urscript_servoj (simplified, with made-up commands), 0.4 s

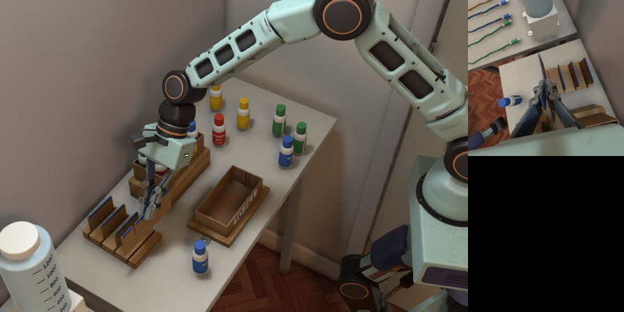R joints 14 46 11 88 33 40 -96, 644 70 130, 22 46 -86, 91 -42 0, 1. Torso joints 371. Camera 373 817 1153, 8 -67 -74, -99 -15 3
servoj([0.2365, 0.8108, 0.1922, 1.5435, 0.5817, 0.7028, -1.6824])
rq_move(253)
set_torso([0.371])

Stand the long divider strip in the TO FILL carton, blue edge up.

servoj([0.4099, 0.6824, 0.2168, 1.7650, 0.6194, 0.7188, -1.8810])
rq_move(255)
